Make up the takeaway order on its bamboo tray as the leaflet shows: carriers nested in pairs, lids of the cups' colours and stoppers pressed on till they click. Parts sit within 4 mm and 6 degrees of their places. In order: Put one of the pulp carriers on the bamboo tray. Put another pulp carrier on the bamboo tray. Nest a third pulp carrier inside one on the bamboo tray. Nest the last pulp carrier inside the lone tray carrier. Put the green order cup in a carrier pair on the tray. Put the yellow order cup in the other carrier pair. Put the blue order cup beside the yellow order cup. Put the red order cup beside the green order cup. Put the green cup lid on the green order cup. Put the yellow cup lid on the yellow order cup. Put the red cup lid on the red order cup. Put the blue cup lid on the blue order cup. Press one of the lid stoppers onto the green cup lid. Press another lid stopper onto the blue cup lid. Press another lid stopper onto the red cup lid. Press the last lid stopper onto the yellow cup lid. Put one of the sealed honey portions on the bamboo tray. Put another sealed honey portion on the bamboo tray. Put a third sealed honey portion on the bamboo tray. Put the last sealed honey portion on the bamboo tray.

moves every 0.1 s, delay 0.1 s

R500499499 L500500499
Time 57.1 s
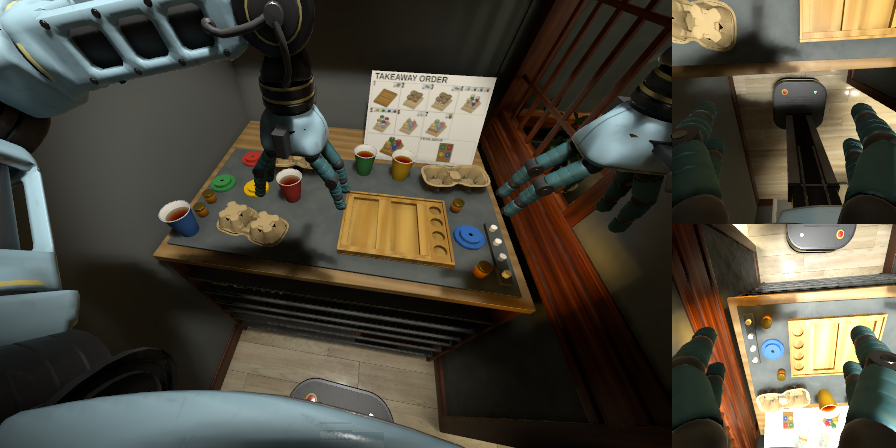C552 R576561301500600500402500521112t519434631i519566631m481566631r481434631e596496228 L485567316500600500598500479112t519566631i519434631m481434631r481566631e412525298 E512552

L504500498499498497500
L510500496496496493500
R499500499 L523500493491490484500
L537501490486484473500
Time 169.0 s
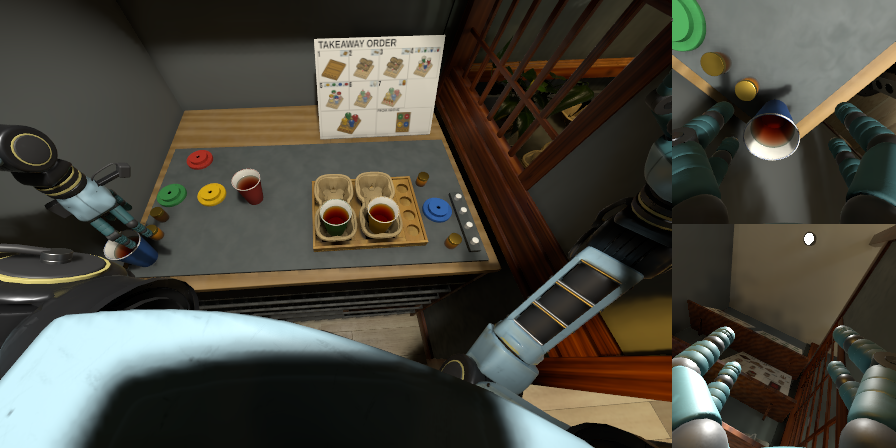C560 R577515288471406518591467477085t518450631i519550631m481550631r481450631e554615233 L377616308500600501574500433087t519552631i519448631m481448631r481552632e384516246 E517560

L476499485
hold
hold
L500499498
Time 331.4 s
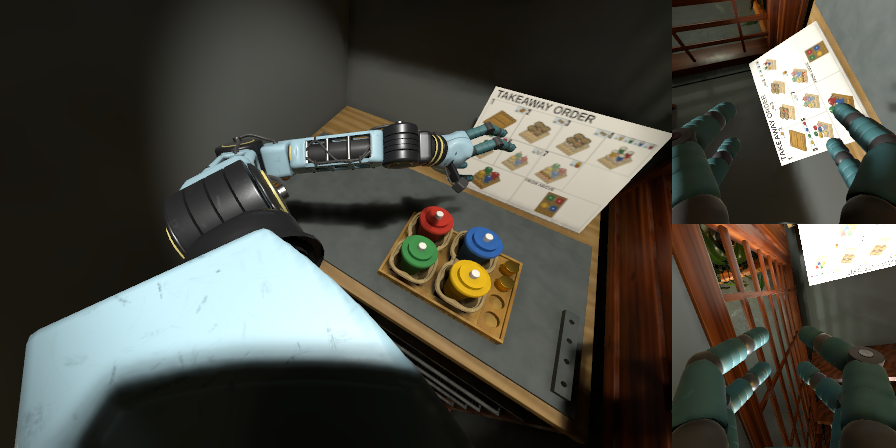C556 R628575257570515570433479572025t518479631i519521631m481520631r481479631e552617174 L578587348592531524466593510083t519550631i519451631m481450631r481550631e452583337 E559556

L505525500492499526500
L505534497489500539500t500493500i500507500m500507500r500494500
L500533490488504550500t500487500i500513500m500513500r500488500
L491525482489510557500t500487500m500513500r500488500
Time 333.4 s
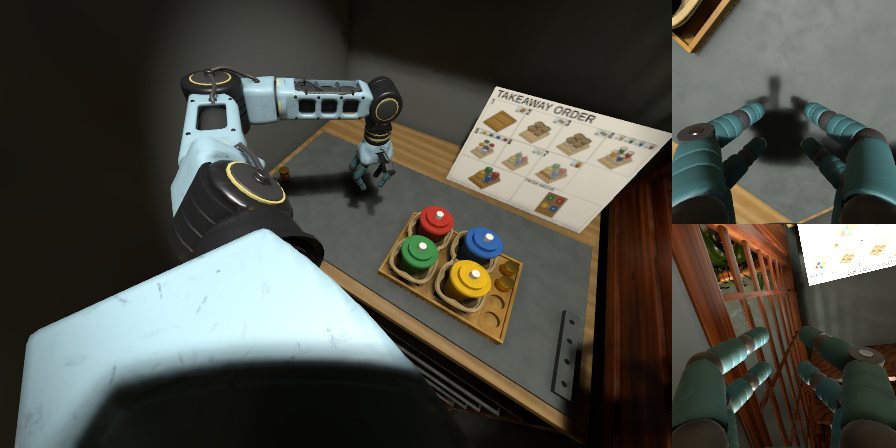C556 R628574257570515570433479572025t518479631i519521631m481520631r481479631e552617174 L516621366500600500405500469033t519525631i519475631m481475631r481525631e444553342 E559556

L424513539501478501500
L424513539501477500500
L424513539501477500500
L424513539501477500500
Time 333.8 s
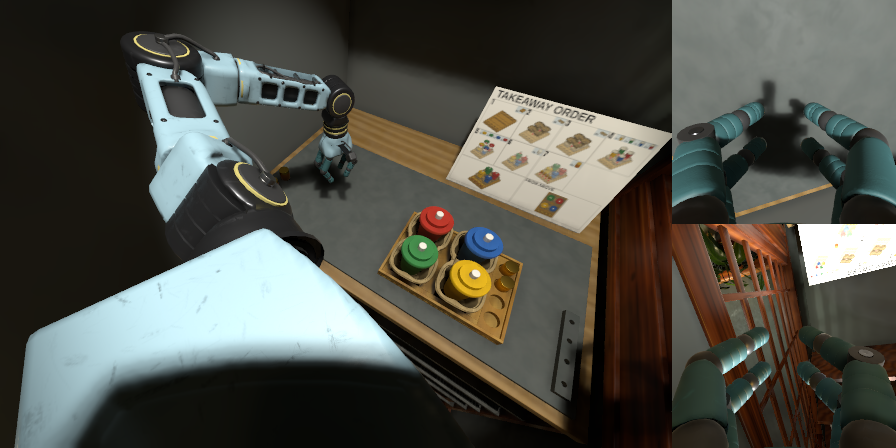C556 R628574257570515570433479572025t518479631i519521631m481520631r481479631e552617174 L492626378500600500416500446033t519525631i519475631m481475631r481525631e435541336 E559556

L424513539500478501500
L425513538501478501500
L427513537501479501500
L433512534501480501500
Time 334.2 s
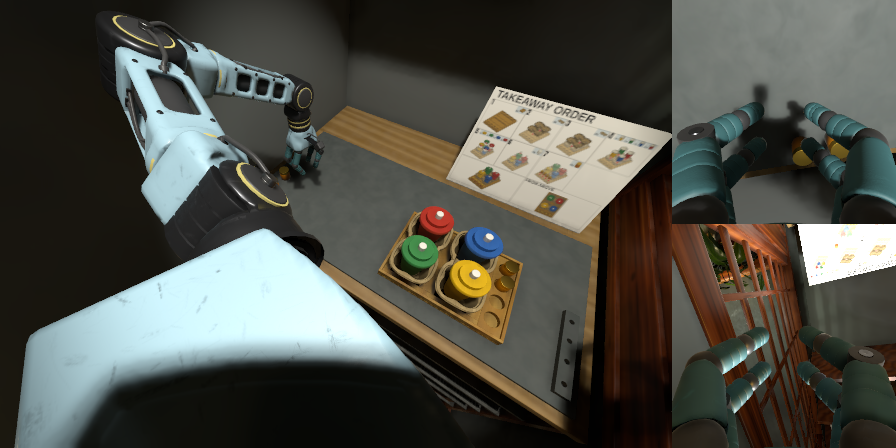C556 R628574257570515570433479572025t518479631i519521631m481520631r481479631e552617174 L468630391500600499431500427033t519525631i519475631m481475631r481525631e432538334 E559556

L446509527501484501500
L461506518501489501500
L478503510501493500500
L489501504
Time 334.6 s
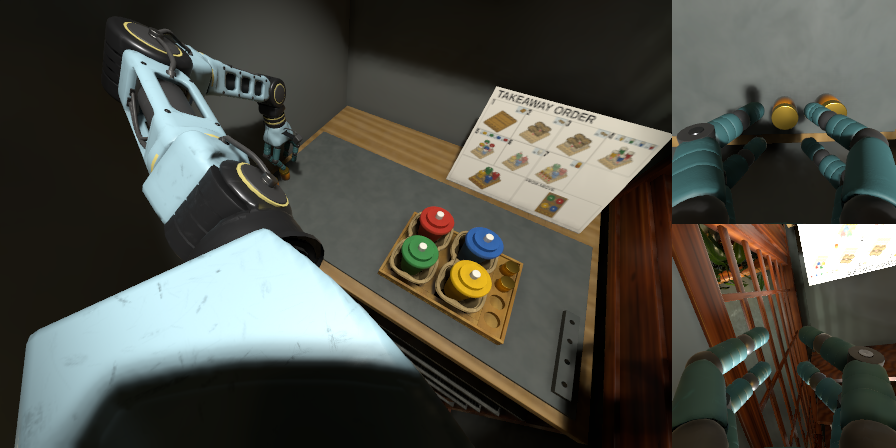C556 R628574256570515570433479572025t518479631i519521631m481520631r481479631e552617174 L454633398500600500443500418033t519525631i519475631m481475631r481525631e433540335 E559556

hold
hold
hold
hold
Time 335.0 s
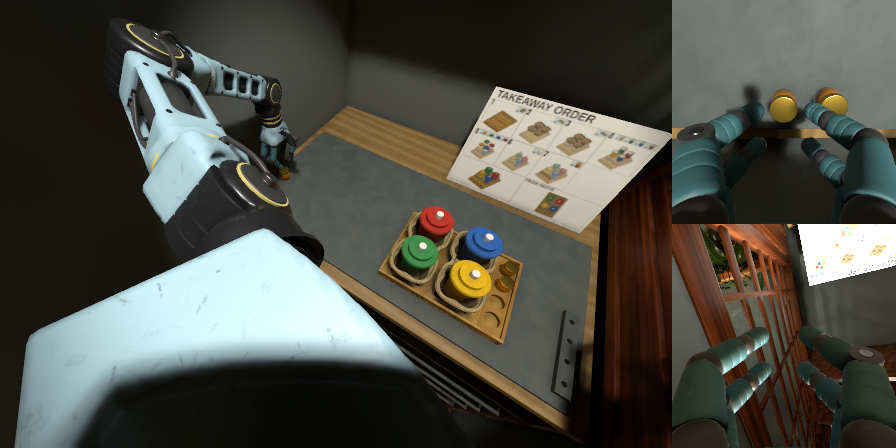C556 R628575257570515570433479572025t518479631i519521631m481520631r481479631e552617174 L453633399500600500444500417033t519525631i519475631m481475631r481525631e433540335 E559556

L500507499500501501500
L500516498
L500526498
L500530498
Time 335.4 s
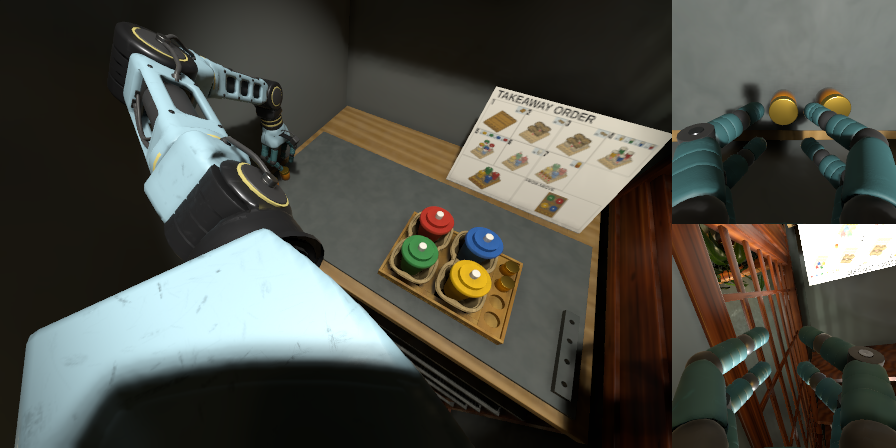C556 R628575257570515570433479572025t518479631i519521631m481520631r481479631e552617174 L453637399500600500443500418033t519525631i519475631m481475631r481525631e434542336 E559556

L500526499
L500519499
L500511498
hold
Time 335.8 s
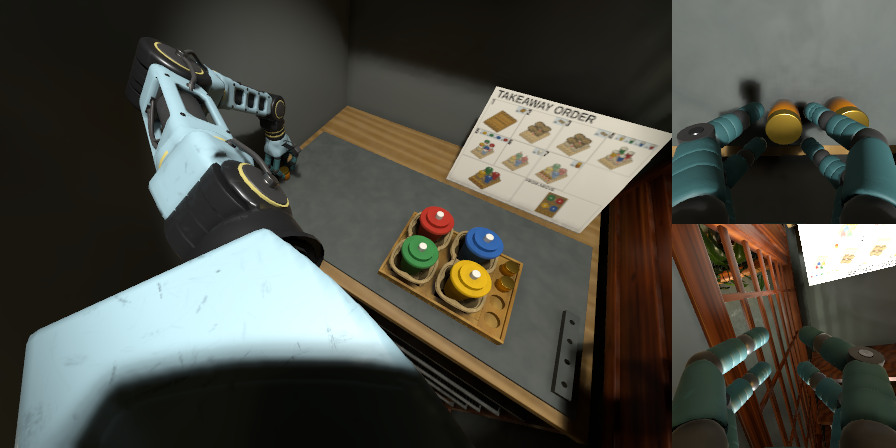C556 R628575256570515570433479572025t518479631i519521631m481520631r481479631e552617174 L453645399500600500443500418033t519525631i519475631m481475631r481525631e436546337 E559556

hold
Lt500495500i500505500m500505500r500495500
L500499499
Lt500495500i500505500r500495500
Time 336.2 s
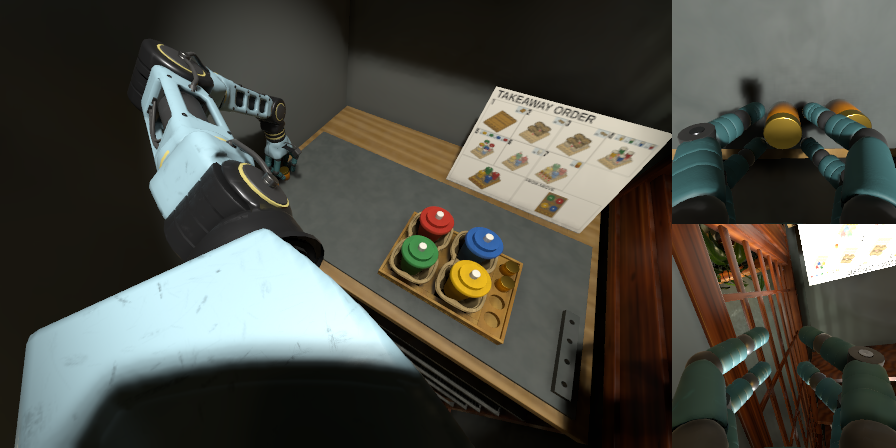C556 R628575256570515570433479572025t518479631i519521631m481520631r481479631e552617174 L453645398499600500443500418027t519521631i519478631m481478631r481522631e436546338 E559556

Lt500495500i500505500m500505500r500495500
Lt500495500i500505500m500505500r500495500
Lt500495500i500505500m500505500r500495500
Lt500495500i500505500m500505500r500495500
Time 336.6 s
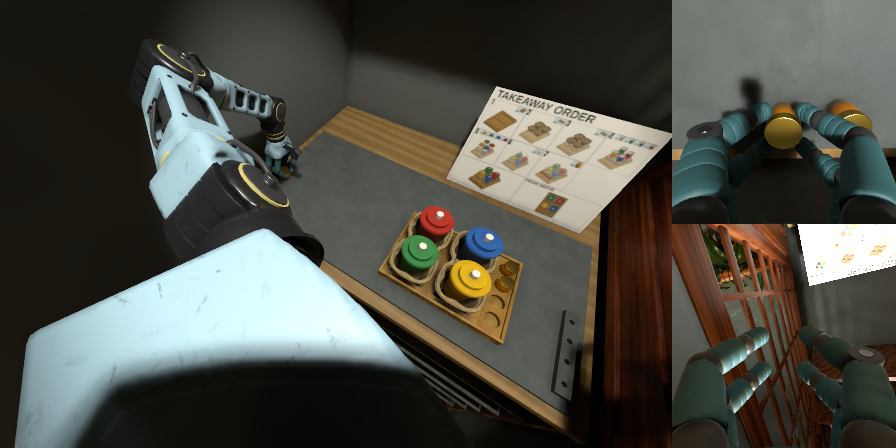C556 R628575256570515570433479572025t518479631i519521631m481520631r481479631e552617174 L453645399499600500443500418016t519516631i519483631m481483631r481516631e436546338 E559556

Lt500495500i500505500m500505500r500495500
Lt500499500i500505500m500499500r500499500
Lt500497498i500505498m500505498r500495498
Lt500494497i500509496m500510496r500490496
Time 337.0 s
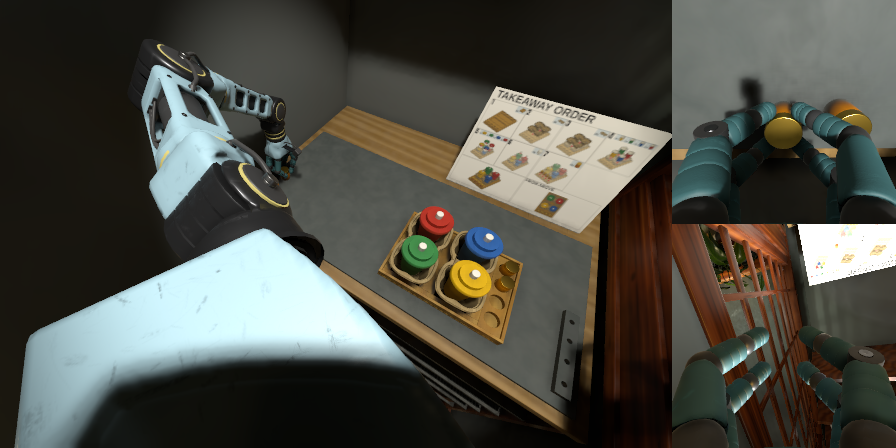C556 R628575257570515570433479572025t518479631i519521631m481520631r481479631e552617174 L453645399499600500443500418011t519514631i519486632m481484631r481515632e436546338 E559556

Li500510495m500511496
Li500509496r500490496
Lr500490496
Lt500495498
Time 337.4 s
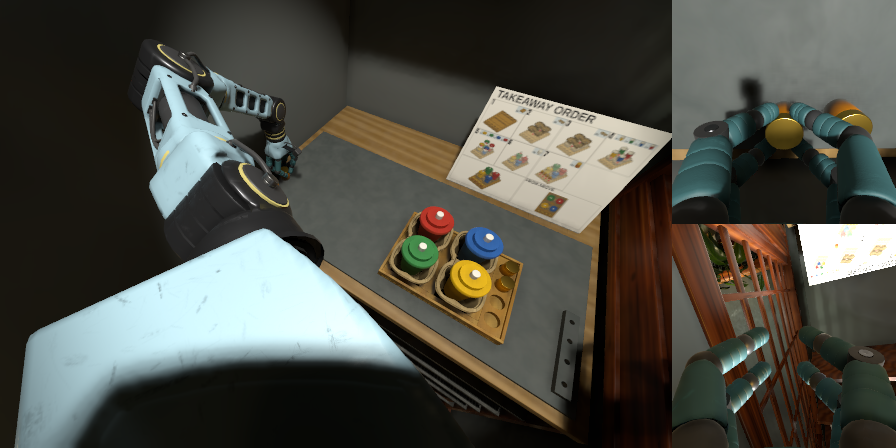C556 R628574256570515570433479572025t518479631i519521631m481520631r481479631e552617174 L453645399499600500443500418008t519512630i519488630m481486631r481514631e436546338 E559556

Lr500489496
hold
Lm500509496
Lt499495498i500509496m500510496r500489495
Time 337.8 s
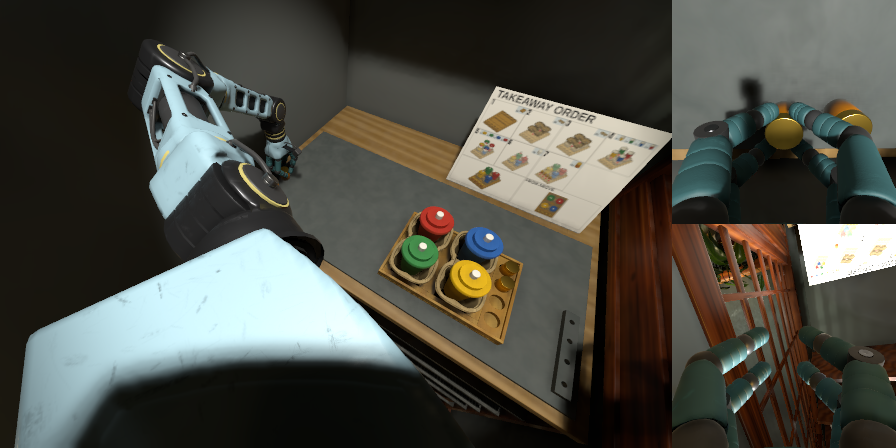C556 R628575256570515570433479572025t518479631i519521631m481520631r481479631e552617174 L453645399499600500443500418008t519512630i519488630m481486631r481513631e436546338 E559556

hold
hold
hold
L500498498
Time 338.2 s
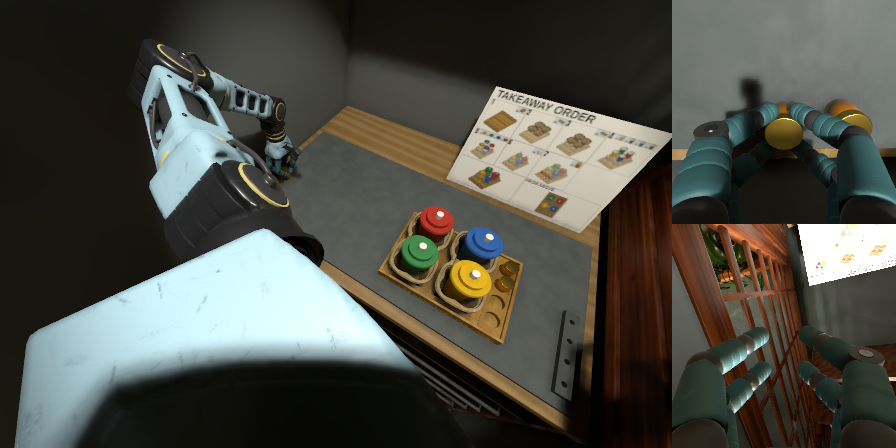C556 R628575256570515570433479572025t518479631i519521631m481520631r481479631e552617174 L453645399499600500443500418007t519512630i519488630m481487630r481513631e436546338 E559556

hold
hold
hold
L503492496
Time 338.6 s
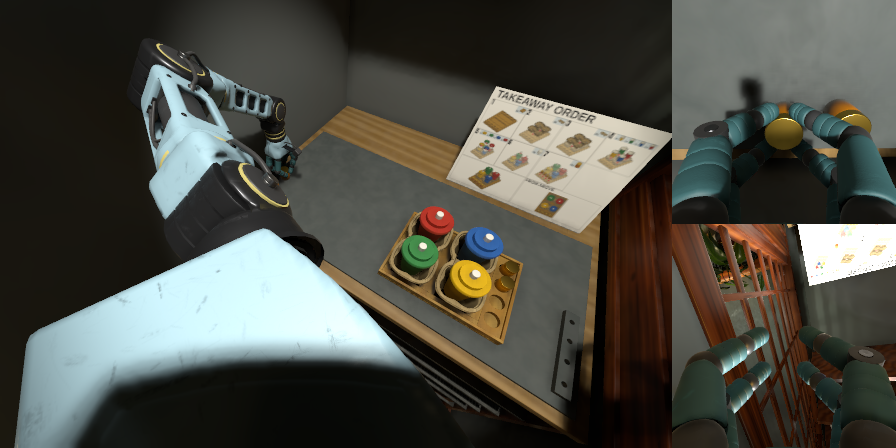C556 R628575256570515570433479572025t518479631i519521631m481520631r481479631e552617174 L453645398499600500443500418007t519512630i519488630m481487630r481513631e436546337 E559556

L509484492
L525476481
L541472469500499500500
L556473458
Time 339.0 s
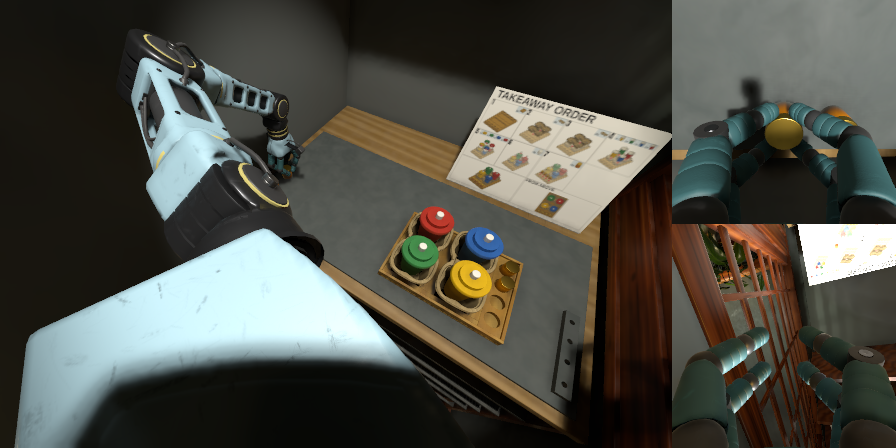C556 R628574256570515570433479572025t518479631i519521631m481520631r481479631e552617174 L459639394499600500443500418007t519512630i519488630m481487630r481513631e434541335 E559556

L565475452
L570478448
L572479447
L572479446
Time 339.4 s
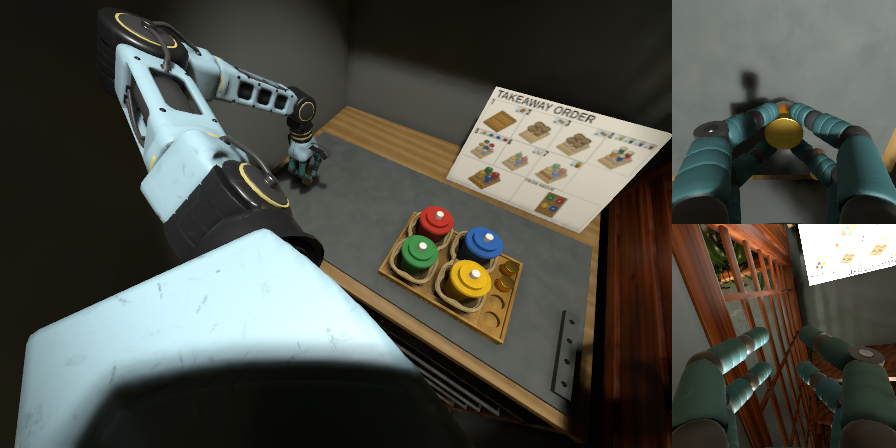C556 R628575257570515570433479572025t518479631i519521631m481520631r481479631e552617174 L480632379499600500444500417007t519512630i519488630m481487630r481513631e433537334 E559556

L572479446
L572479445
L572479446
L572479446
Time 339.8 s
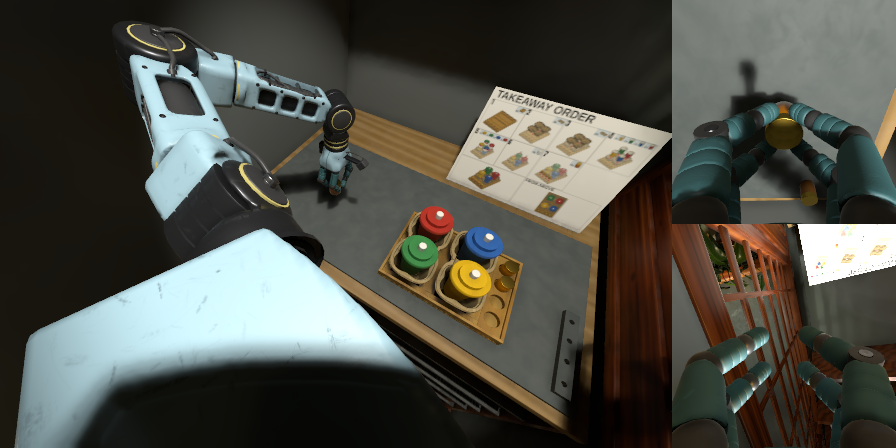C556 R628575257570515570433479572025t518479631i519521631m481520631r481479631e552617174 L501627365499600500444499417007t519512630i519488630m481487630r481513631e435540337 E559556

L572479446500499499500
L572479446e549555518
L571479445
L571479445
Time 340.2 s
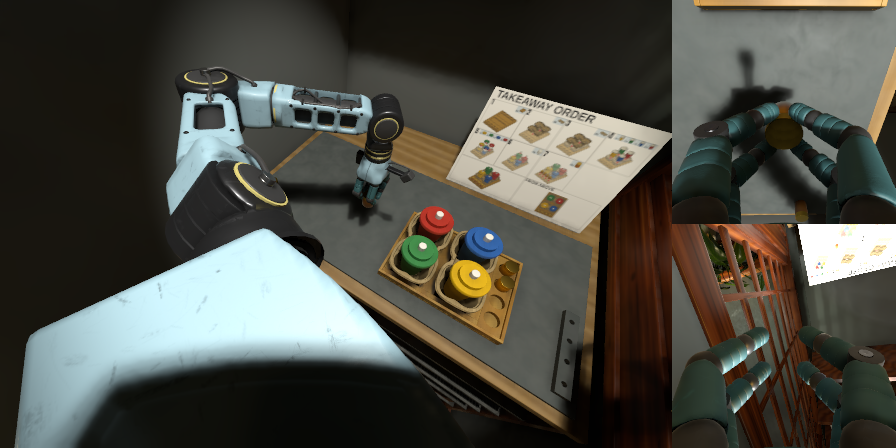C556 R628574257570515569433479572025t518479631i519521631m481520631r481479631e552617174 L526620346499600500445499417007t519512630i519488630m481487630r481513631e451560344 E559556

L571479444
L570479443
L570479442500500499500e585522491
L569479442e584504488
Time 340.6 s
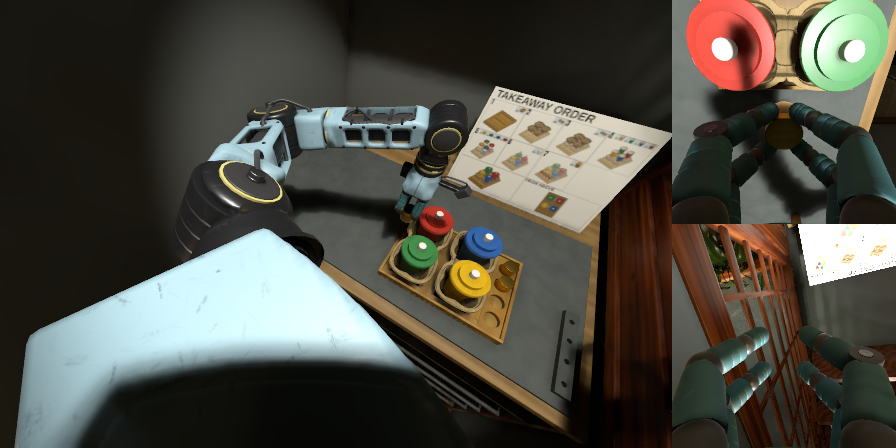C556 R628575257570515569434479572025t518479631i519521631m481520631r481479631e552617174 L549614329499600500445499417007t519512630i519488630m481487630r481513631e476573344 E559556

L569479441e583489484
L569479442e581478479
L569479442i500508497e579478470
L569481443e575480461
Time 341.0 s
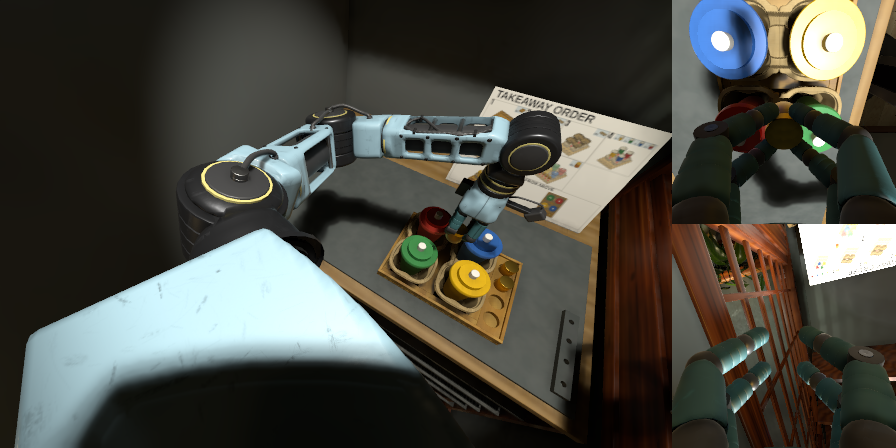C556 R628575257570515569434479572025t518479631i519521631m481520631r481479631e551617174 L571607311499600500445499417007t519512630i519488630m481487630r481513631e502569338 E559556

L568484442e571482452
L567494443
L563508446
L550530457500499498500
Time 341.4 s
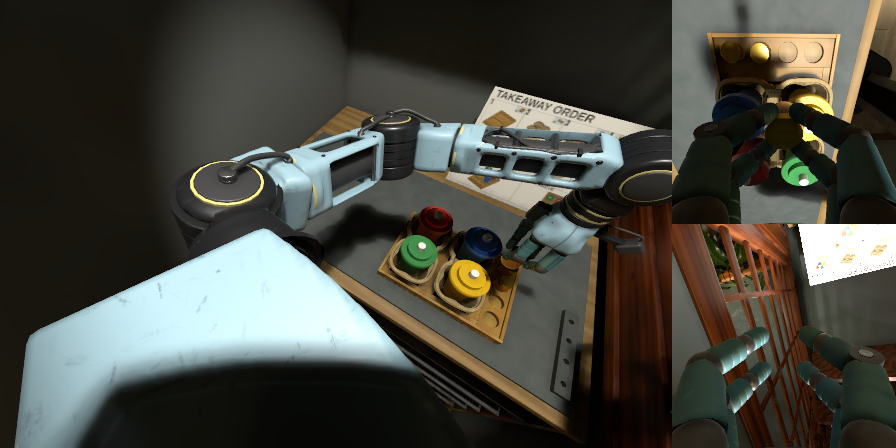C556 R628575257570515569434479572025t518479631i519521631m481520631r481479631e551617174 L593605294498600500445499417007t519512630i519488630m481487630r481513631e524564322 E559556

L532551471
L513567488
L498573500
L492563506
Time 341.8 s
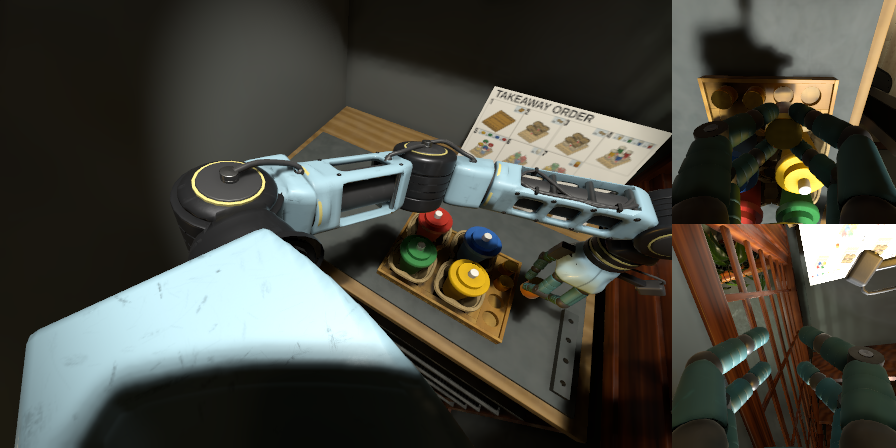C556 R627575257570515570433479572025t518479631i519521631m481520631r481479631e551617175 L601622287498600500446499416007t519512630i519488630m481487630r481513631e529570312 E559556

L491547507
L493528505
L495514503
hold
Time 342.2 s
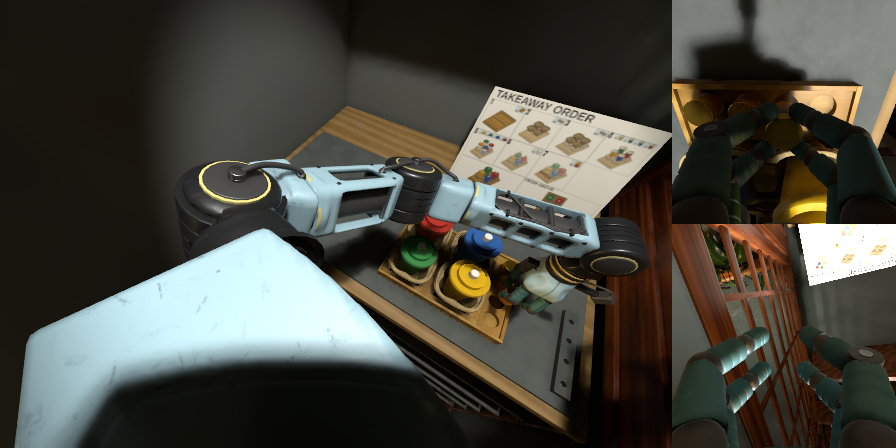C556 R628575257570515570433479572025t518479631i519521631m481520631r481479631e551617174 L599634288500600500445500416007t519512630i519488630m481487630r481513630e527575313 E559556

L498502500
hold
hold
hold
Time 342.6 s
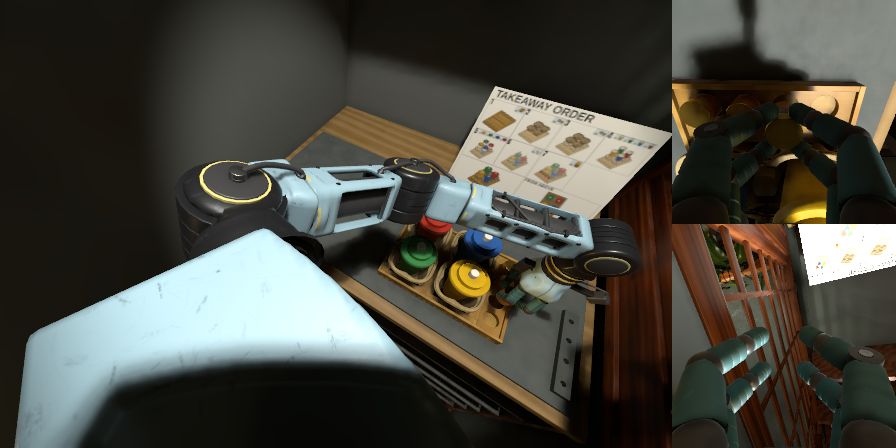C556 R628575257570515570433479572025t518479631i519521631m481520631r481479631e551617174 L599635289500600500445500416007t519512630i519488630m481487630r481513631e526576313 E559556

hold
L498499501
hold
L498500501
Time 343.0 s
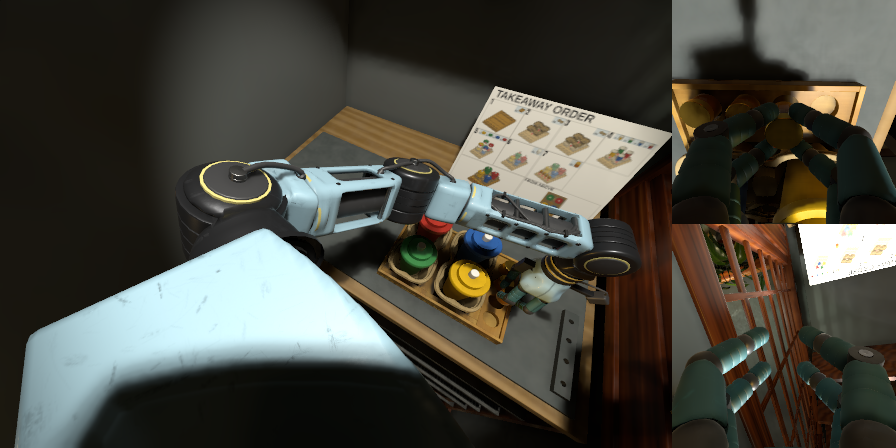C556 R628575257570515570433479572025t518479631i519521631m481520631r481479631e551617174 L599635289500600500445500416007t519512630i519488630m481487630r481513631e526576313 E559556

hold
hold
L498499500
hold
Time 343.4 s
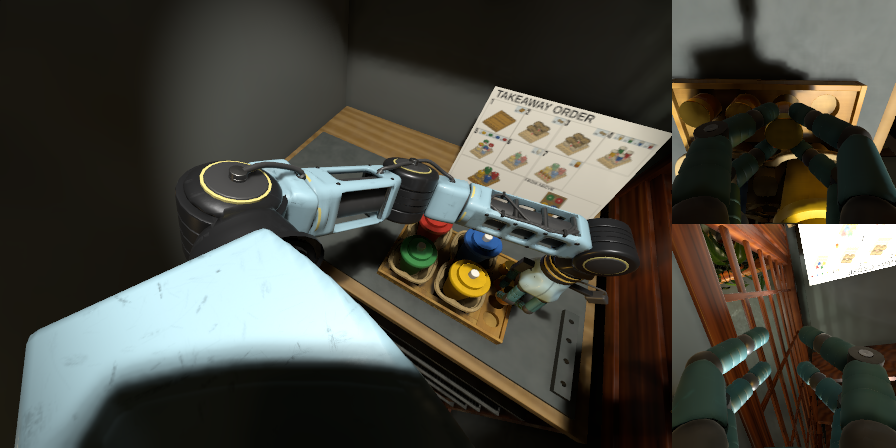C556 R628575257570515570433479572025t518479631i519521631m481520631r481479631e551617174 L599635289500600500445500416007t519512630i519488630m481487630r481513631e526576313 E559556

hold
L498506499500501500500
L497513499m500511495
L497519498
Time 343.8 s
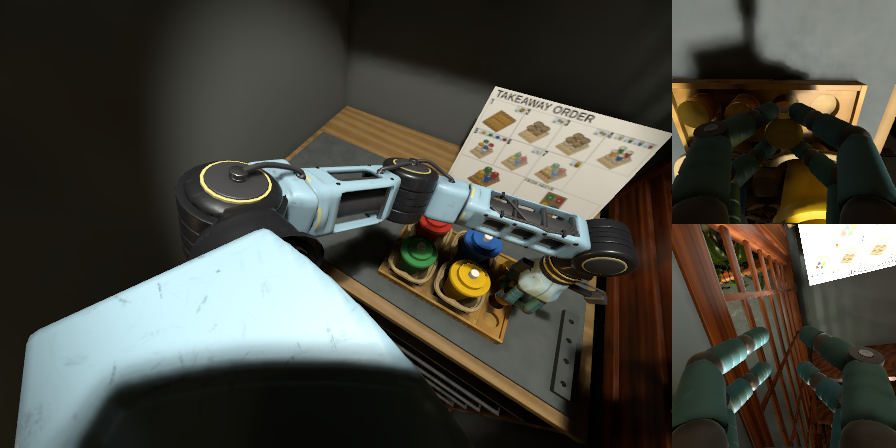C556 R628575257570515570433479572025t518479631i519521631m481520631r481479631e551617174 L598637289500600500445500417007t519512630i519488630m481487630r481513631e526577313 E559556

L498521499
L498518499
L498513500
hold
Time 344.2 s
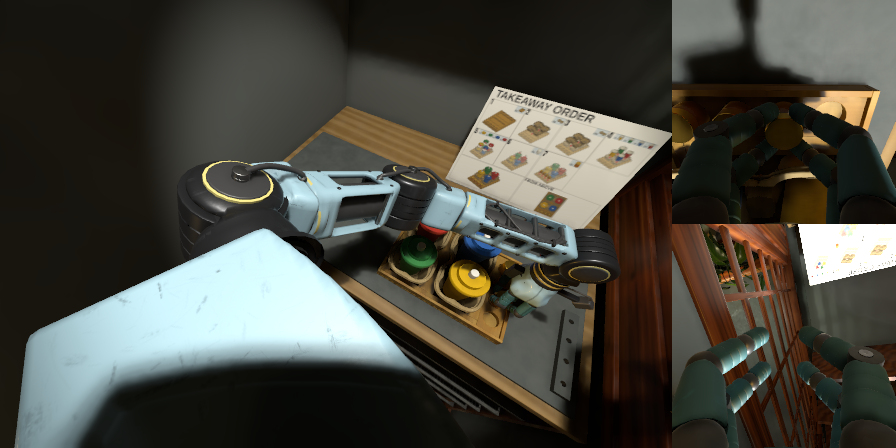C556 R628575257570515570433479572025t518479631i519521631m481520631r481479631e551617174 L598643288500600500445500417007t519512630i519488630m481487630r481513631e526579312 E559556

L499503500t500496499i500506498m500508497r500492497
Lt500499500i500502499m500503499r500497499
Lt500501500i500499500m500499500r500501500
Lt500503500i500497500m500497500r500503500
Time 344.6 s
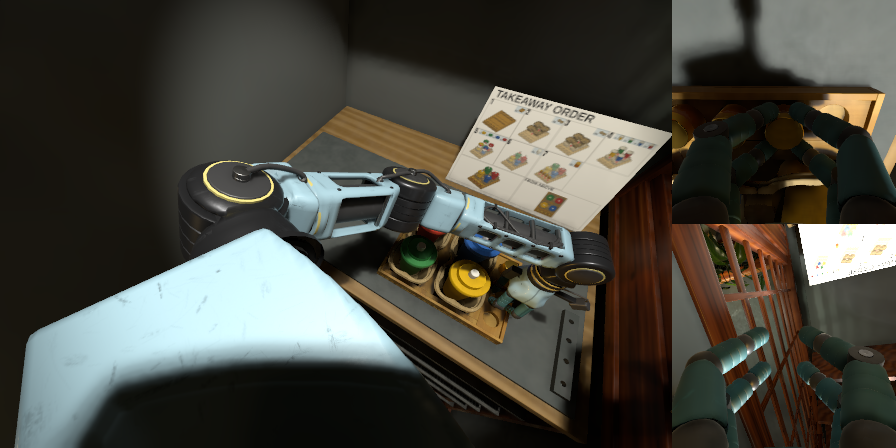C556 R628575257570515570433479572025t518479631i519521631m481520631r481479631e551617174 L598644288500600500445500417009t519512630i519487631m481486630r481514631e526579311 E559556

Lt500505500i500495500m500495500r500505500
Lt500507500i500493500m500494500r500506500
Lt499507500i500493500m500493500r500506500
Lt499504500i500496500m500497500r500503500
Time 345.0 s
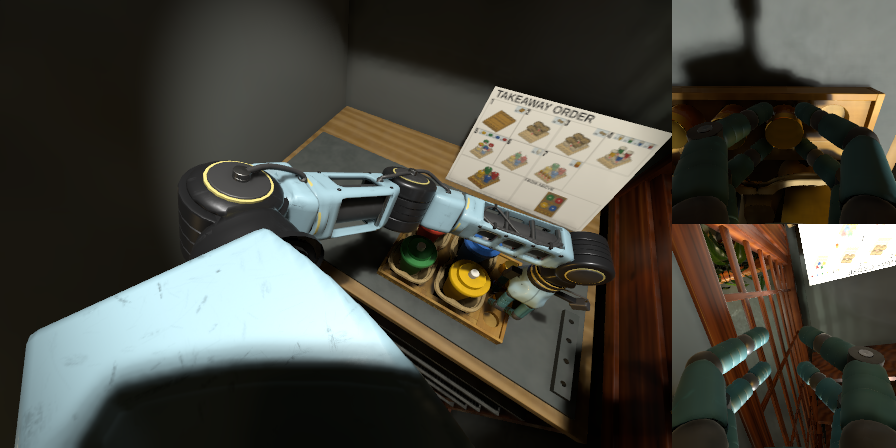C556 R628575257570515570433479572025t518479631i519521631m481520631r481479631e551617174 L598644288500600500445500417022t519519630i519481631m481480630r481520631e526579311 E559556

Li500499500r500501500
hold
hold
L498490500
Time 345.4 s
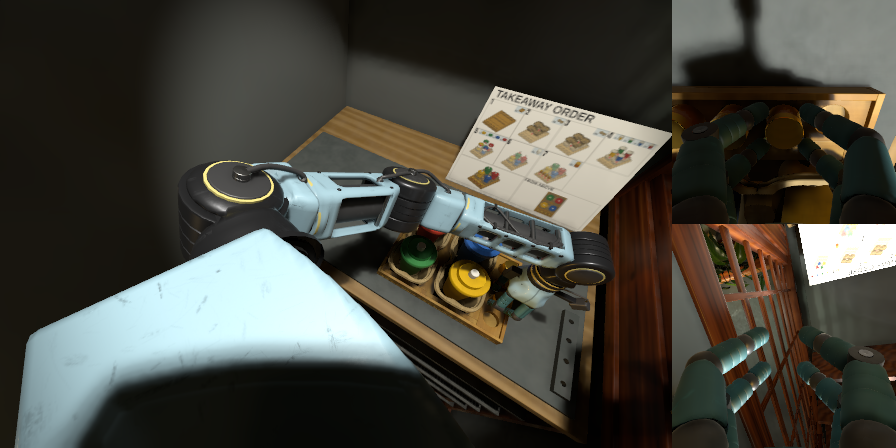C556 R628575257570515570433479572025t518479631i519521631m481520631r481479631e551617174 L598644288500600500445500417025t518521630i519479631m481479630r481521631e526579311 E559556

L498478500t500504500i500496500m500496500r500504500
L499457500
L497439501
L489428508i500498500e496473523
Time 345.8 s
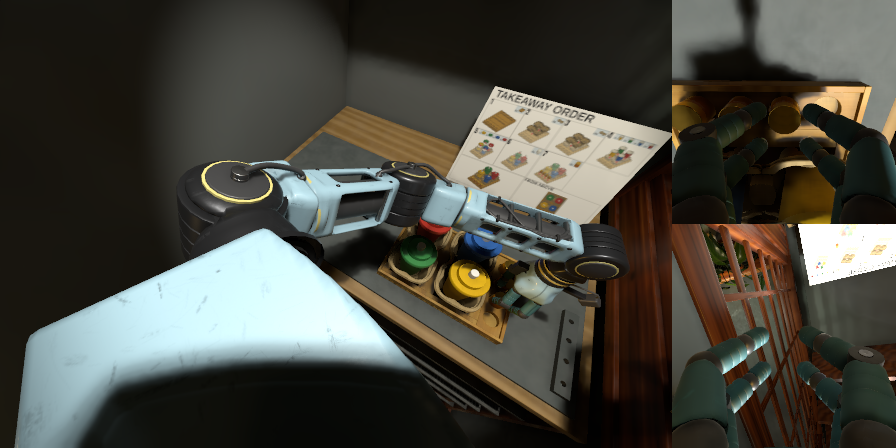C556 R628575257570515570433479572025t518479631i519521631m481520631r481479631e551617174 L598636288500600500445500417031t518524630i519477631m481476631r481524631e525578313 E559556

L477425519
L460437533
L446454545
L436474554
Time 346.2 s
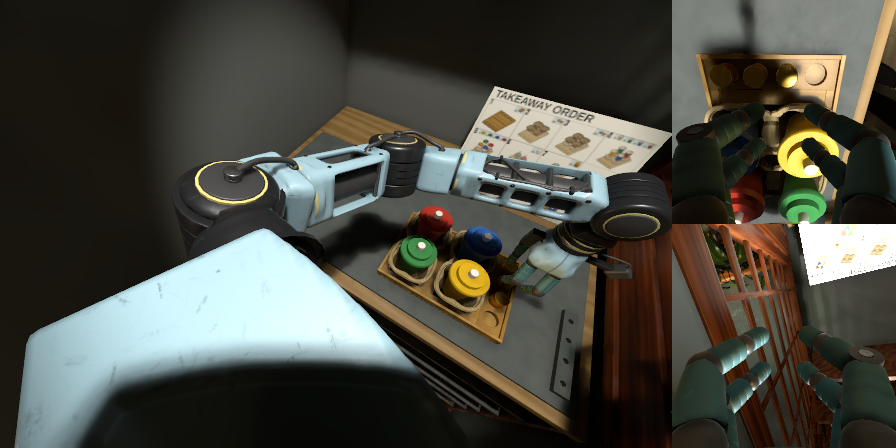C556 R628575257570515570433479572025t518479631i519521631m481520631r481479631e551617174 L588613297501600500445501417033t518525630i519475631m481475630r481525631e518570327 E559556

L431488559
L429500560
L428507560e422496537
L428511559
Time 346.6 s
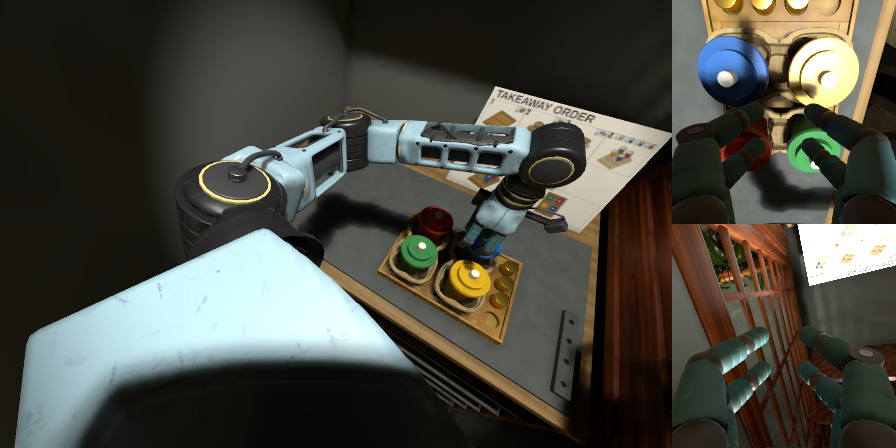C556 R628575256570515570433479572025t518479631i519521631m481520631r481479631e551617174 L567611315501600500445501417033t518525630i519475631m481475630r481525631e496570341 E559556

L427513559
L427514557
L426514556501501501500
L425514554
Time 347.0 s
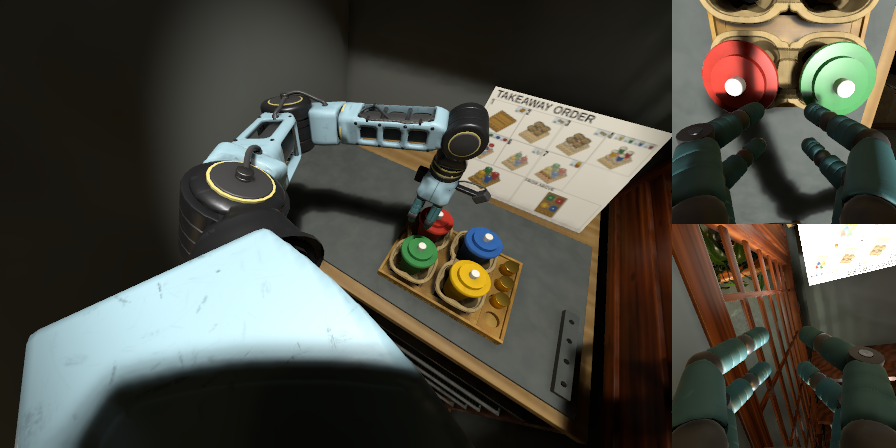C556 R628575257570515570433479572025t518479631i519521631m481520631r481479631e552617174 L545615333501600500445500417033t518525630i519475631m481475630r481525631e469566346 E559556

L423514552
L422514550
L421513547500500501500
L421513545
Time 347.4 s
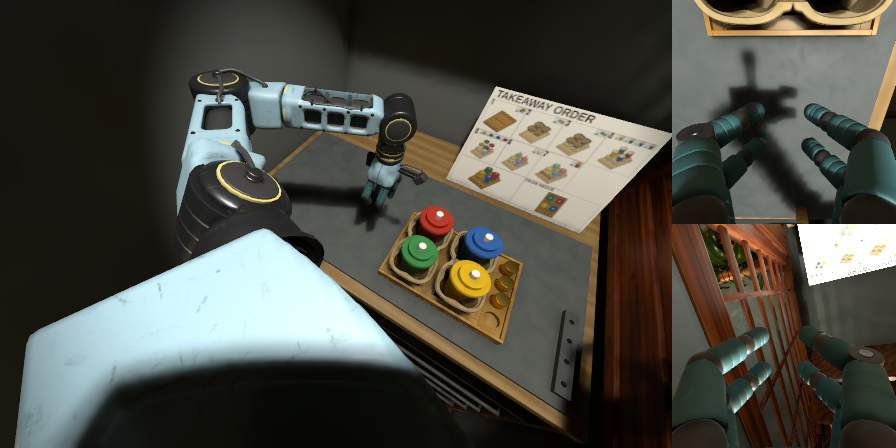C556 R628575257570515570433479572025t518479631i519521631m481520631r481479631e552617174 L521620350501600500444501417033t518525630i519475631m481475630r481525631e445554342 E559556

L420513542
L418513541e460462471
L417512539
L416513538
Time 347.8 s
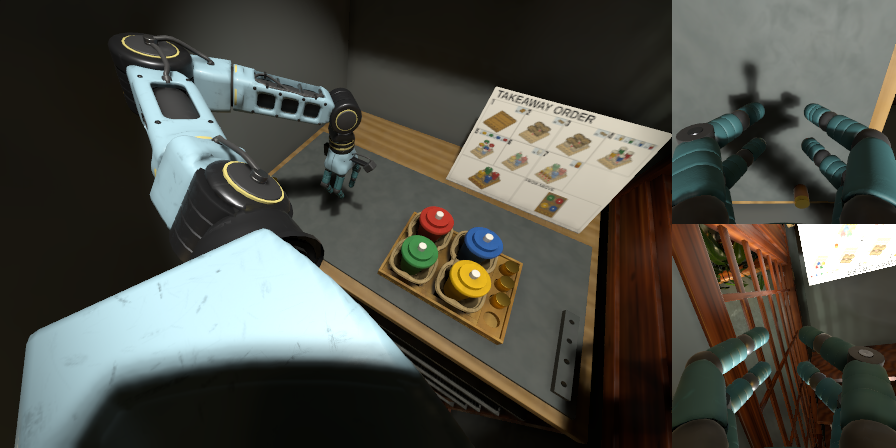C556 R628575257570515570433479572025t518479631i519521631m481520631r481479631e552617174 L495625363501600500444500417033t518525630i519475631m481475630r481525631e431540333 E559556

L416513537
L416513537
L417513537
L419513536
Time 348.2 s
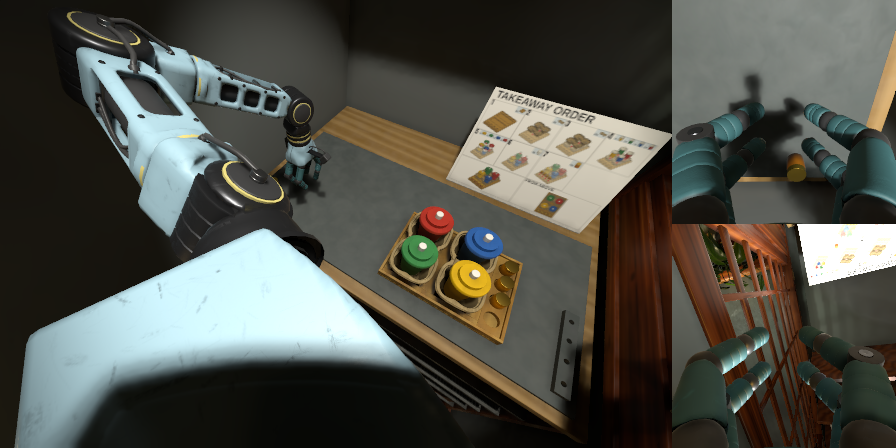C556 R628575257570515570433479572025t518479631i519521631m481520631r481479631e552617174 L469630375501600499444500417033t518525630i519475631m481475630r481525631e425535327 E559556

L424512534
L438509527
L455506519
L474503510
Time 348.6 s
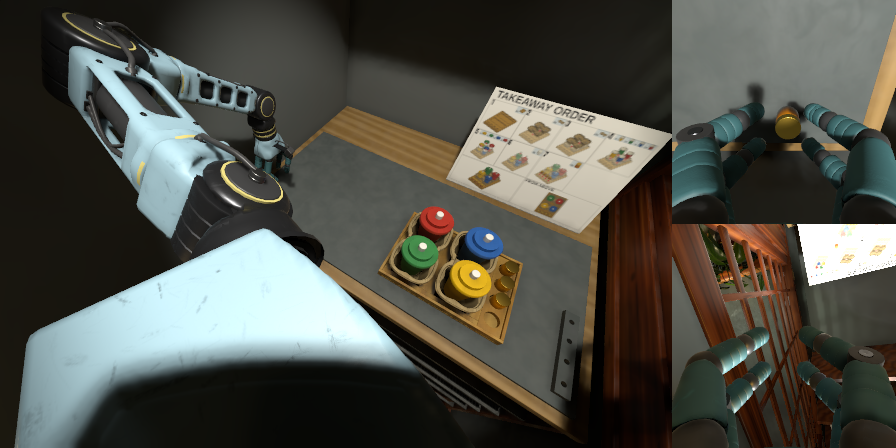C556 R628575257570515570433479572025t518479631i519521631m481520631r481479631e552617174 L448633385501600500444500417033t518525630i519475631m481475630r481525631e424535326 E559556

hold
hold
hold
hold
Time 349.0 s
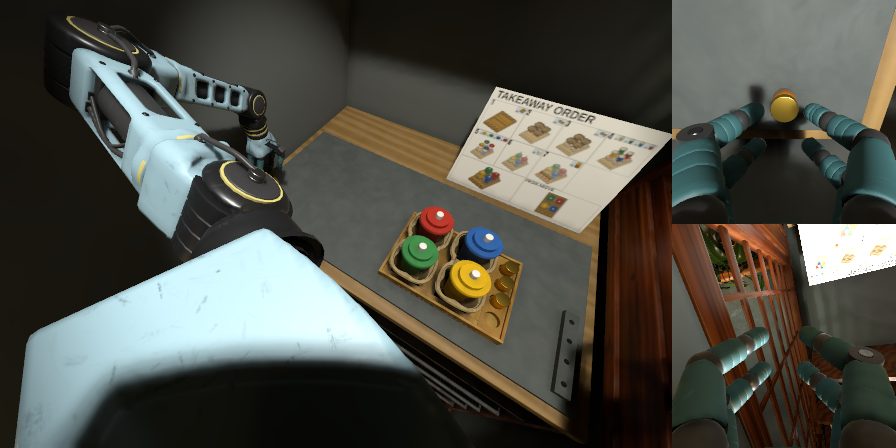C556 R628575257570515570433479572025t518479631i519521631m481520631r481479631e552617174 L445634386500600500444500417033t518525630i519475631m481475630r481525631e424536326 E559556

hold
hold
L501499498
hold
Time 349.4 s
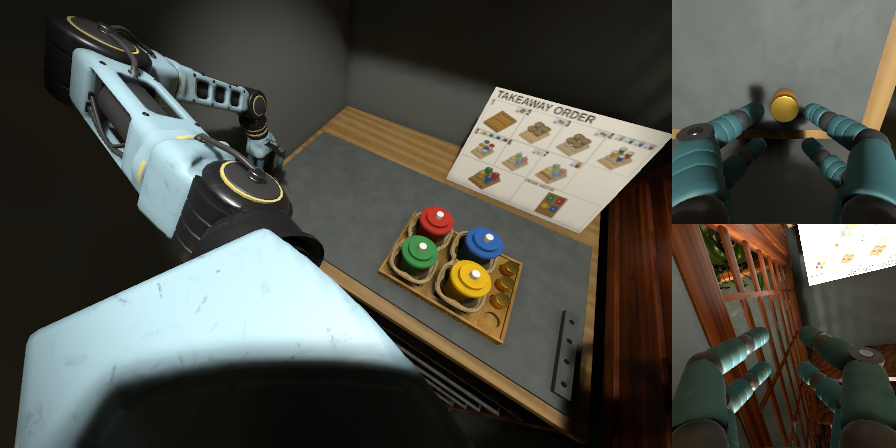C556 R628575257570515570433479572025t518479631i519521631m481520631r481479631e552617174 L445634386500600500444500417033t518525630i519475631m481475630r481525631e424536326 E559556

L501499498
hold
hold
L500507498500501500500
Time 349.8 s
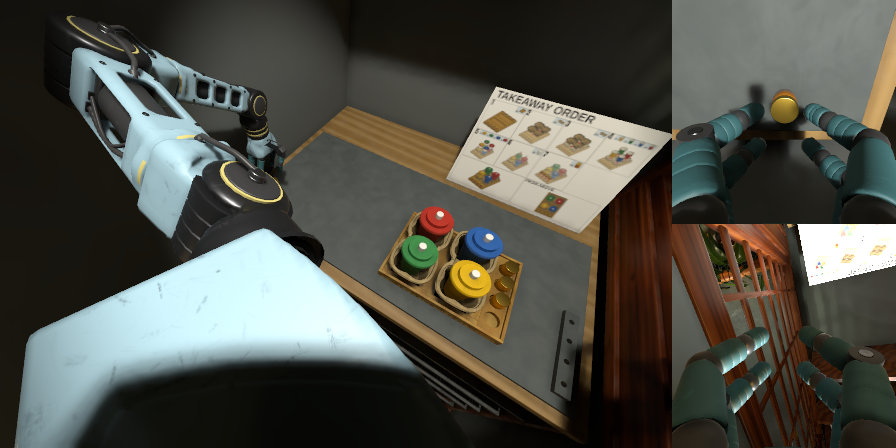C556 R628575257570515570433479572025t518479631i519521631m481520631r481479631e552617174 L445634386500600500444500417033t518525630i519475631m481475630r481525631e424536326 E559556

L499515498
L499524498
L499528498
L500526498
